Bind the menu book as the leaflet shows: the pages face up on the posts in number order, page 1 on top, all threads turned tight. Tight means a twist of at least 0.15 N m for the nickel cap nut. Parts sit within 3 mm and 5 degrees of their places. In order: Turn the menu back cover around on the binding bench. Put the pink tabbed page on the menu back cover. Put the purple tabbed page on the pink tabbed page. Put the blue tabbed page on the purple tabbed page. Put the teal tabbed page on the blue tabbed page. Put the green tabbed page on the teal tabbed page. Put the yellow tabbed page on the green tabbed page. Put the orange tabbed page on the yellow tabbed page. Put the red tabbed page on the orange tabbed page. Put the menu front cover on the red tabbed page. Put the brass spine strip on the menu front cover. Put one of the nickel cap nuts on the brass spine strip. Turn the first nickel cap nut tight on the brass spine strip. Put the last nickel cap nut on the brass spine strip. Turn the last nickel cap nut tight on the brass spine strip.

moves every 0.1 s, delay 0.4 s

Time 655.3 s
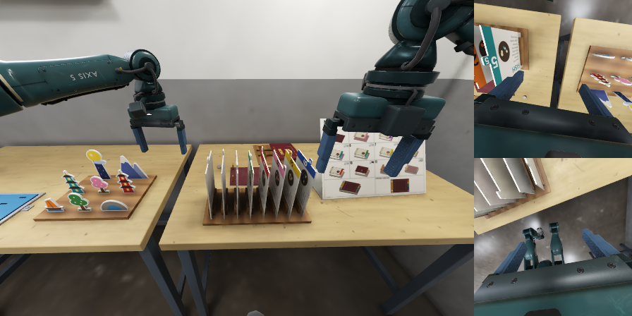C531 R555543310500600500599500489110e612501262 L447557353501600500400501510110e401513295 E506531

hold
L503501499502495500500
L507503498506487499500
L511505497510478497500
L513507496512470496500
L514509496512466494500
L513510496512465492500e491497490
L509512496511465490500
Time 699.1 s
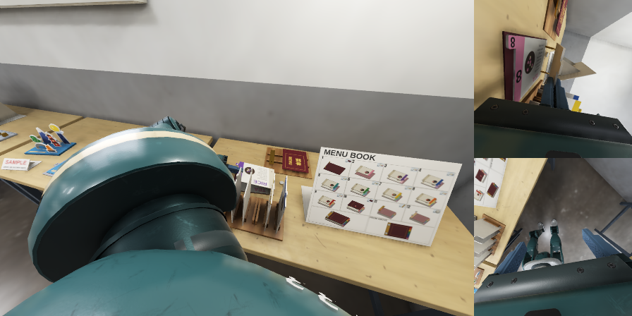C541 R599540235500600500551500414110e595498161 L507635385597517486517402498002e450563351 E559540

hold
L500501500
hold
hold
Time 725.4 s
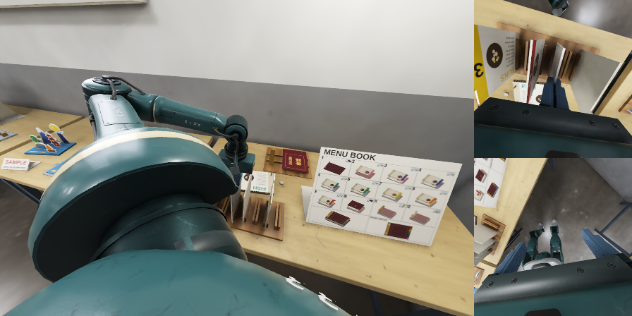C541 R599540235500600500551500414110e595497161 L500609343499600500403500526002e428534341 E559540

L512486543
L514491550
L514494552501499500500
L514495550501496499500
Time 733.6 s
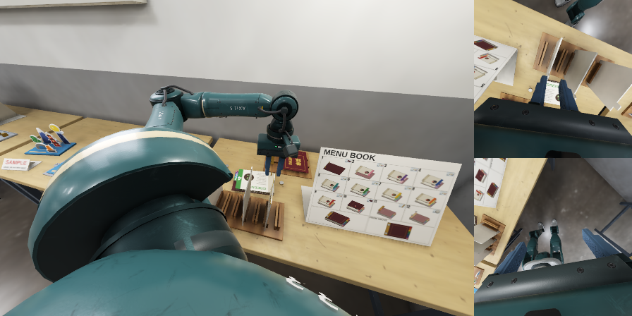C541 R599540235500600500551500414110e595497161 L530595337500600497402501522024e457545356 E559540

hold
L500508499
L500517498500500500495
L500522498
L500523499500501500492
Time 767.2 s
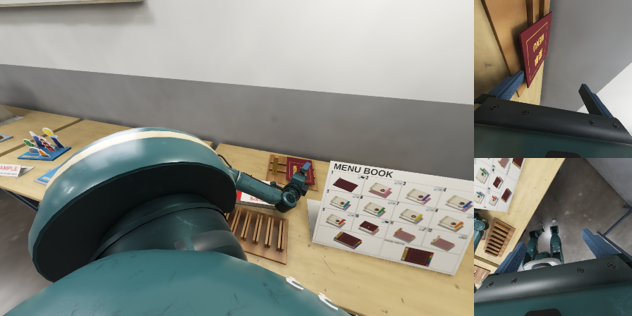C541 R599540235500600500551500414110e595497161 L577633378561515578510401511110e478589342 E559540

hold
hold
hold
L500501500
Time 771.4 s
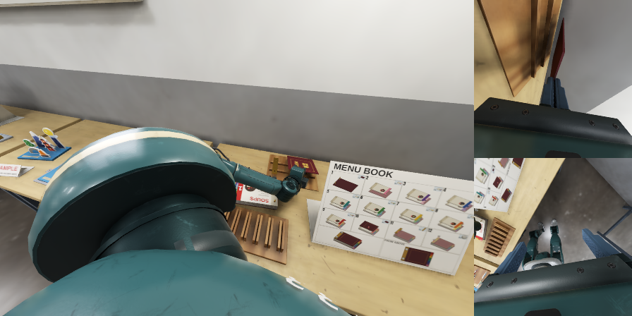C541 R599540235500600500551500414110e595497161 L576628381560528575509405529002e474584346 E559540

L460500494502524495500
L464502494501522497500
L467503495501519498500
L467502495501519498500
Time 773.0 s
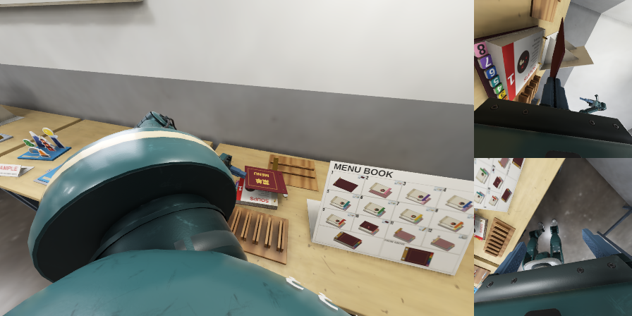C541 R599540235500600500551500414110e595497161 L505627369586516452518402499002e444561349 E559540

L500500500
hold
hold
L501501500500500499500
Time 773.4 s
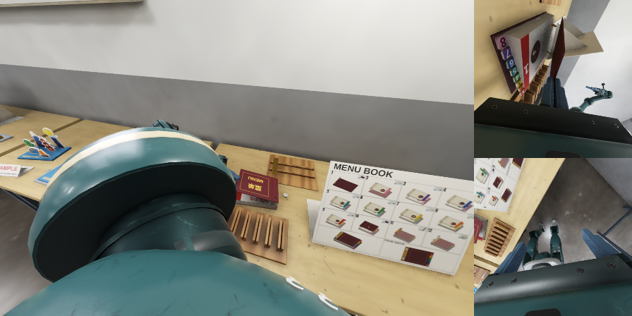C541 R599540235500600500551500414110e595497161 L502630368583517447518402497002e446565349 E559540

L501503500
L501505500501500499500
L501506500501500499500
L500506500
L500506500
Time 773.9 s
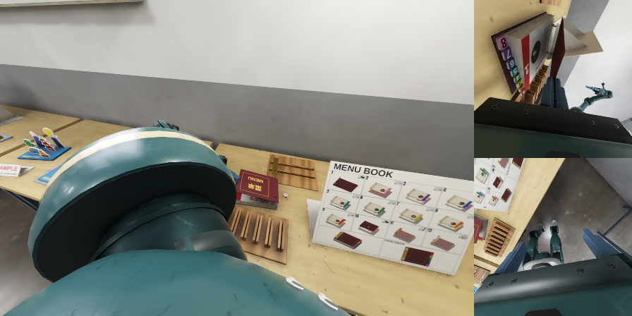C541 R599540235500600500551500414110e595497161 L502630368583516447517402497002e447566349 E559540

L500505499
L500505499
L500506500
L501506500
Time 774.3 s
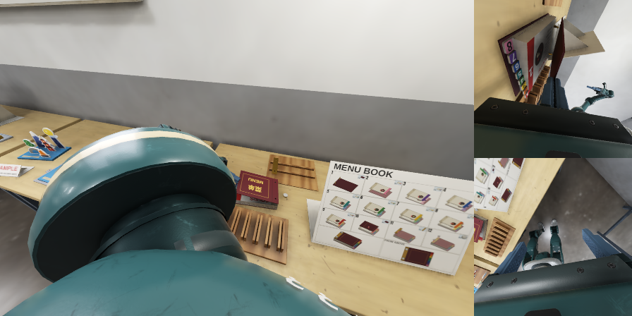C541 R599540235500600500551500414110e595497161 L502633368583516447516401496002e448568348 E559540

hold
hold
hold
L500500500500500500510
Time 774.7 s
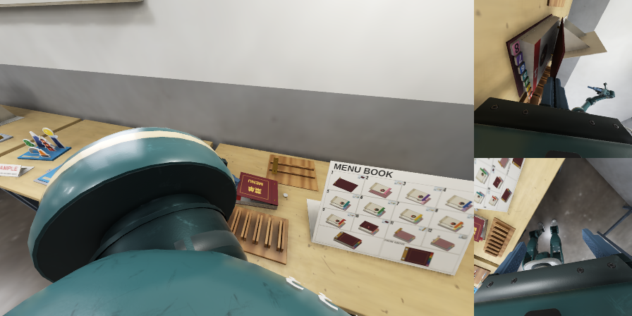C541 R599540235500600500551500414110e595497161 L502635368583516447516401496002e449571348 E559540

L501500500500500501513e502497503
L501501500501500504500
L501500500502500508508
L502501499502500514500
L503502500503500518506
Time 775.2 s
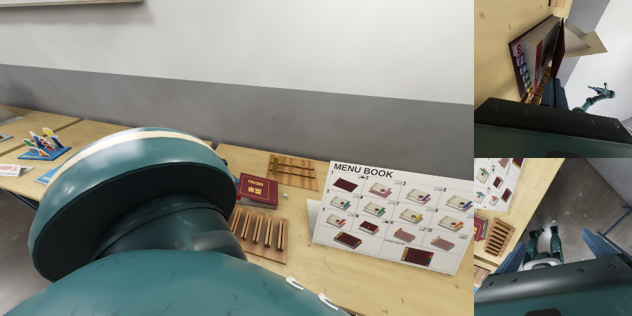C541 R599540235500600500551500414110e595497161 L502635368583516446516401496009e450571348 E559540

L503502500504500519500
L501502500503500518500
L496502501502500515500
L490501502502500512500
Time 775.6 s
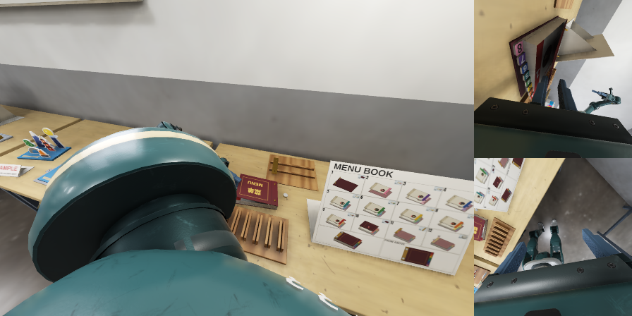C541 R599540235500600500551500414110e595497161 L503636367580529447531405494025e446562350 E559540

L483499503501500507500
L480496504501500503503
L484490506502500503500
L496485510503500505503
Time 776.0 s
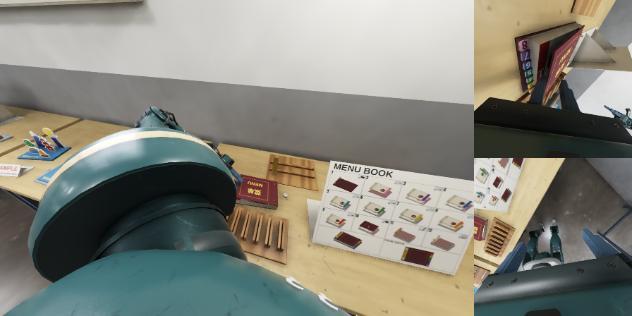C541 R599540235500600500551500414110e595497161 L503637368570550449553416490027e443553350 E559540

L514486518507500510500
L530490524511499515503
L541494530514496519500
L546498533515493520504
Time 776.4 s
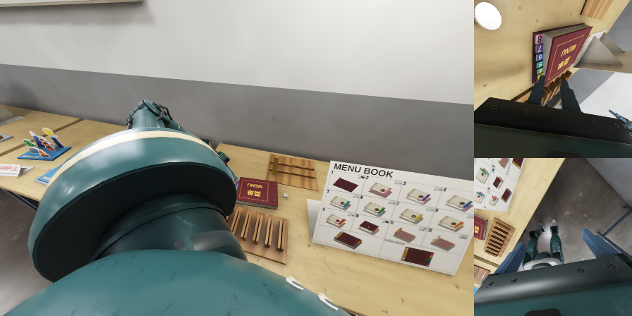C541 R599540235500600500551500414110e595497161 L496634370566556450559420488033e440548349 E559540

L549502535516489519500
L550505535517487519500
L551506535519488518500
L550507535522490518500
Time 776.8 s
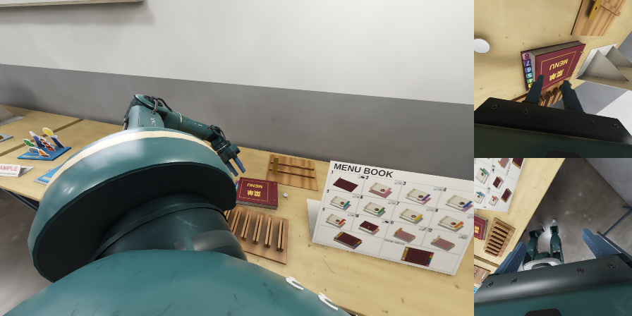C541 R599540235500600500551500414110e595497161 L509630381553577463576438479040e444549351 E559540

L549507535527494518500
L547505534530498517500e559508504
L540502529528501513500
L529501522522502510500
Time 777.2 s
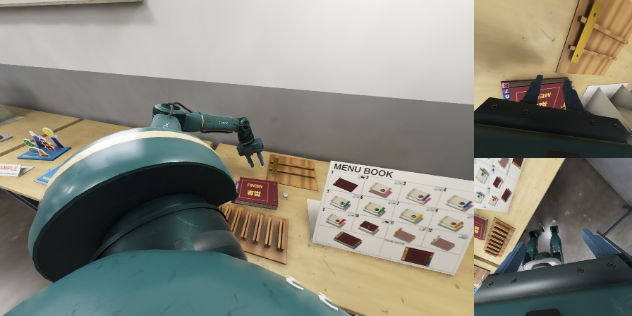C541 R599540235500600500551500414110e595497161 L530632395533594493592466481040e461557355 E559540

L514502512513502506500
L504502504
hold
hold
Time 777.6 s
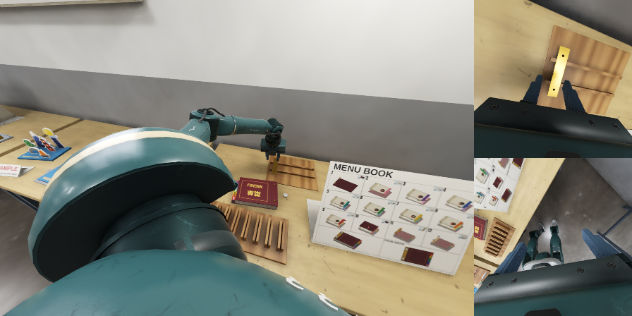C541 R599540235500600500551500414110e594497161 L549634409513594531597494476040e482560356 E559540

hold
hold
hold
hold
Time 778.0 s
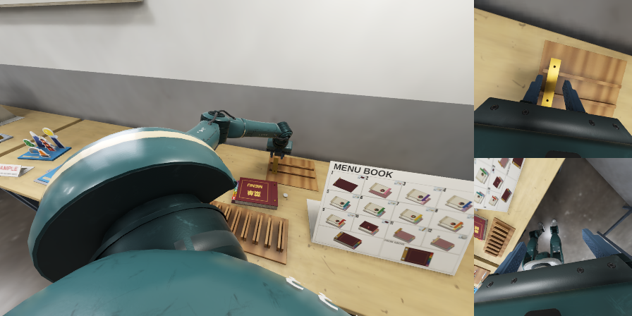C541 R599540235500600500551500414110e595497161 L552634411510592538597500474040e484560356 E559540

L500506500
L501512500
L502517499
L501519499501499500497
L501518499
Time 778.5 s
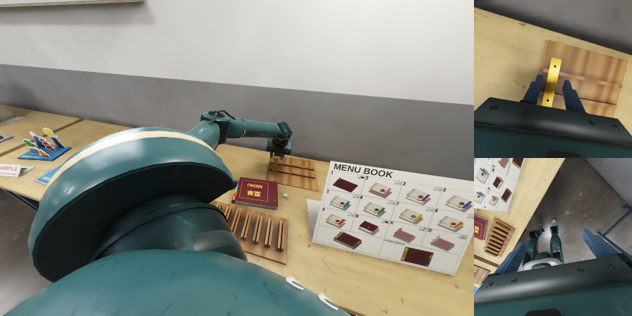C541 R599540235500600500551500414110e595497161 L551635411510592538597500474040e484561356 E559540

L501515499500500500497
L500512500
L500510500
hold
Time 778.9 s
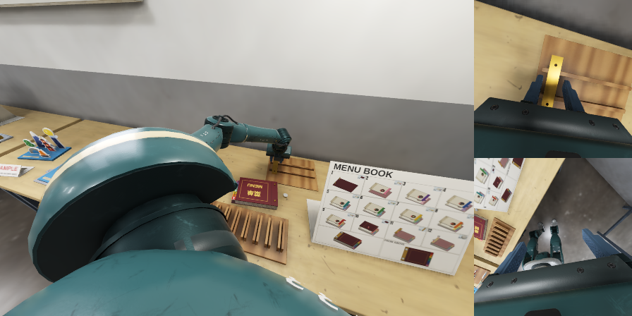C541 R599540235500600500551500414110e595497161 L552643410510592538597500475037e487564354 E559540

L500501500
hold
L500500500500500500464
hold
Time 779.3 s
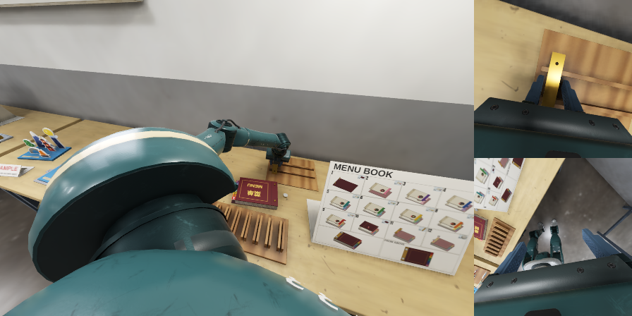C541 R599540235500600500551500414110e595497161 L552647410510592538597500475036e489566353 E559540

hold
hold
hold
hold
hold
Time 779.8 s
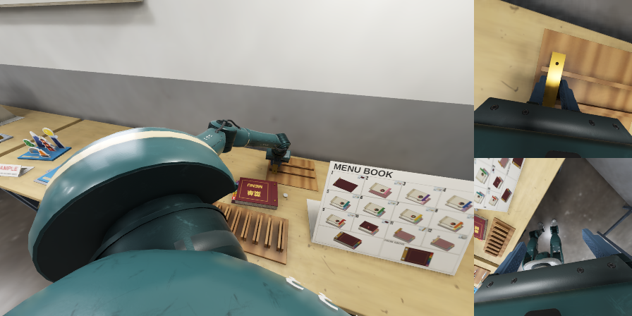C541 R599540235500600500551500414110e595497161 L552647410510592538597500475025e489566353 E559540

hold
L500492500
L500484499
L498478493500498500500
L496477483499497501500
L493479469498495501500
L492483456498494501500
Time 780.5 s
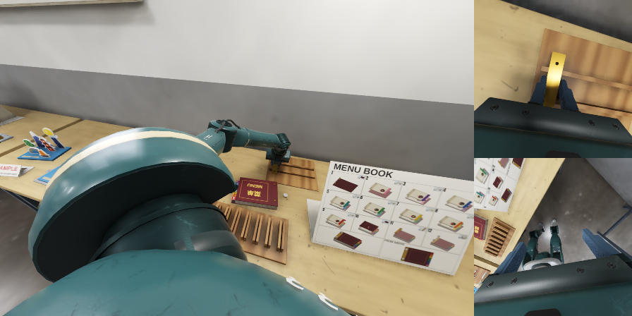C541 R599540235500600500551500414110e595497161 L552645410510592538597500475025e487565354 E559540

L490487448498495501500
L489489445499497501500
L487493443500498501500
L486497443501499500500
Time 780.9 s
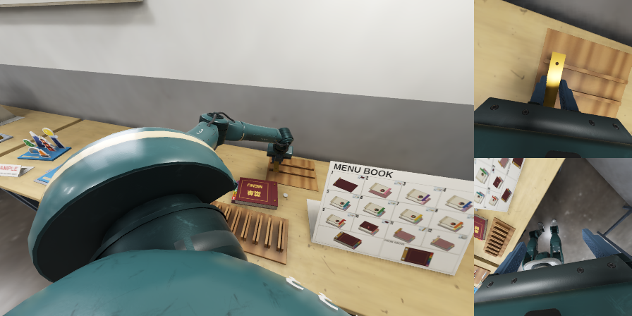C541 R599540235500600500551500414110e595497161 L550636400507593537598500480025e479560356 E559540

L487504451501500499500e490498500
L489509463
L494511479500501500500
L497511490
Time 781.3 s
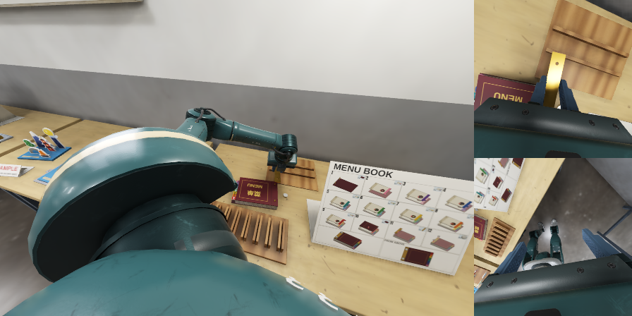C541 R599540235500600500551500414110e595497161 L546631377505593538599501484025e471558356 E559540

L499508497
hold
L500500500
hold
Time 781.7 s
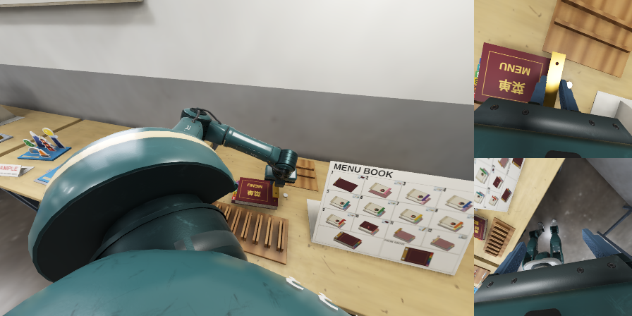C541 R599540235500600500551500414110e595497161 L542634364506592539599500483025e470559356 E559540

hold
L501502500
L501506499
L501509498
L501509498
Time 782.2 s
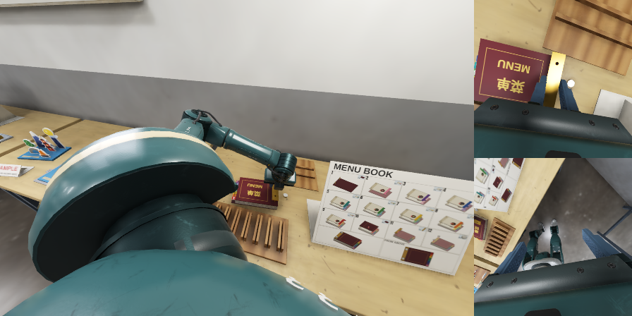C541 R599540235500600500551500414110e595497161 L542636363506592538599500483025e470559356 E559540

L501507499
L501506500
L500505500
L500505500
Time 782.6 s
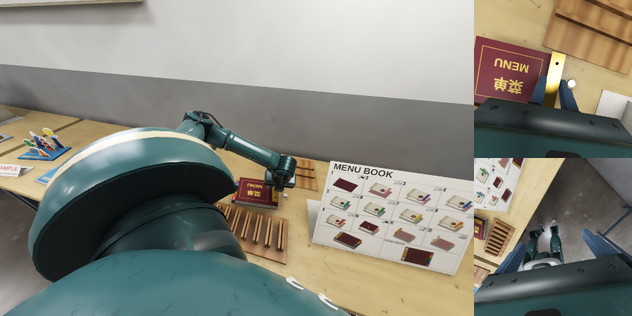C541 R599540235500600500551500414110e595497161 L542639363506592538599500483025e471561356 E559540

L500505499
L500504499
L500502500
hold
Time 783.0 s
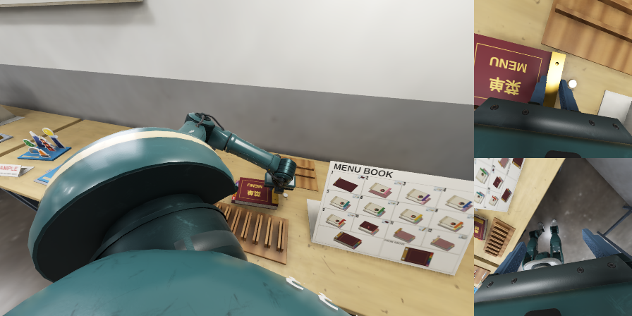C541 R599540235500600500551500414110e595497161 L542641363506592539599500483025e472562356 E559540

L500500500
hold
hold
L500500500499500500510
hold
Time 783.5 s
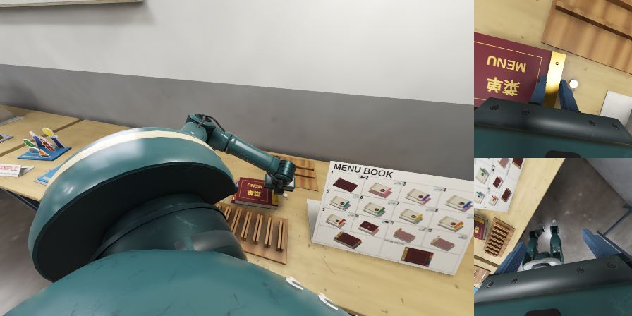C541 R599540235500600500551500414110e595497161 L542643363506592538599500483025e472562355 E559540

hold
hold
L500496500500500500503
L500491500
L501484501500499500500
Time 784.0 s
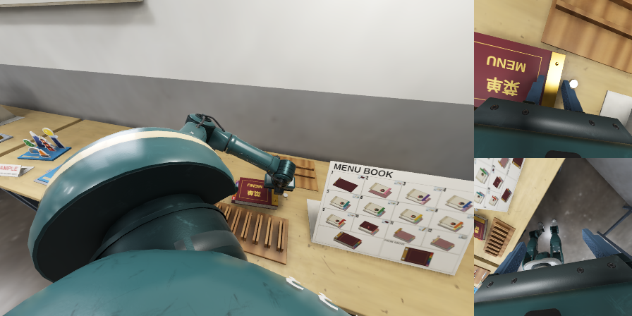C541 R599540235500600500551500414110e595497161 L542643363506592538599500483035e472562355 E559540

L502476501500498500500
L505473503499496501500
L509476504498494502500
L510484504498495502500
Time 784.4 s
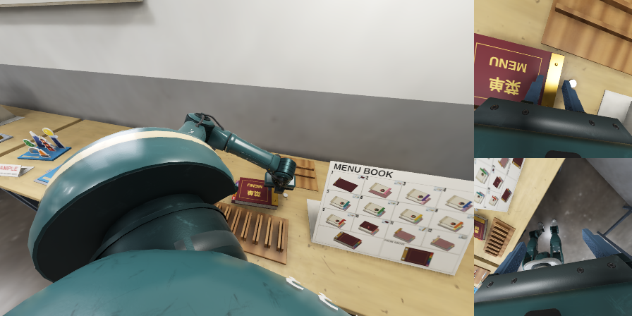C541 R599540235500600500551500414110e595497161 L543639363506592538599500484038e471561356 E559540

hold
L501498500500499500500
L499500500
hold
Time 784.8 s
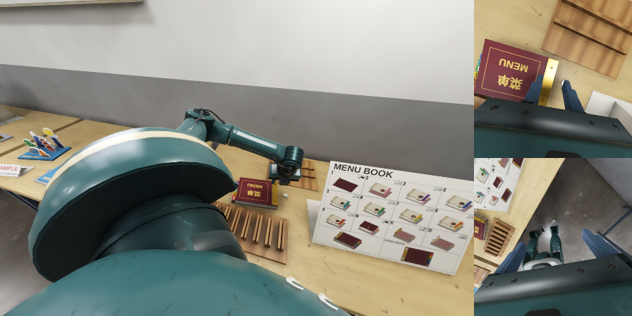C541 R599540235500600500551500414110e595497161 L546629364502593536600501490038e474559356 E559540

B500500503
B501502513
B502506528
B503509543
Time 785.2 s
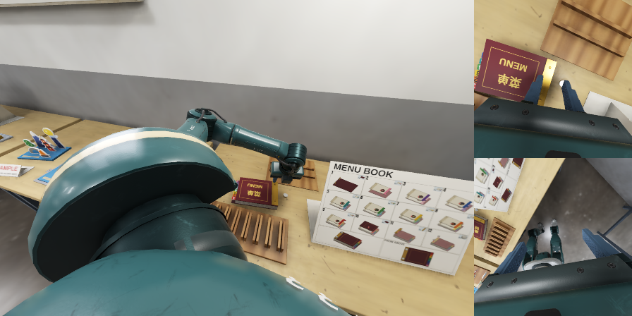C541 R599540235500600500551500414110e595497161 L546629365502593536600501491038e474559357 E559540

B504511555
B505513565
B505514571
B505514573
